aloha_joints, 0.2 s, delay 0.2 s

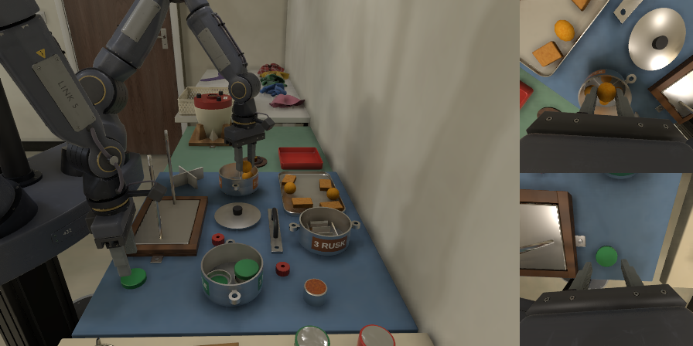R joints -33 43 -9 132 -49 16 47, 305 -70 57, 5 3 -100, 46 -89 0, 54. L joints 22 28 0 112 -32 37 -27, 396 345 90, 0 0 -100, -51 -86 0, 32. Torso joints 491. Base. Camera 704 -469 502, -27 85 -45, 95 31 1
[0.376, 0.488, 0.004, 1.951, -0.555, 0.647, -0.467, 0.30, -0.573, 0.753, -0.149, 2.308, -0.861, 0.273, 0.828, 0.49, 0.491, 0.000, 0.000, 0.000]

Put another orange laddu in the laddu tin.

[0.380, 0.578, -0.031, 1.946, -0.594, 0.558, -0.438, 0.28, -0.608, 0.830, -0.205, 2.291, -0.893, 0.211, 0.855, 0.51, 0.491, 0.000, 0.000, 0.000]
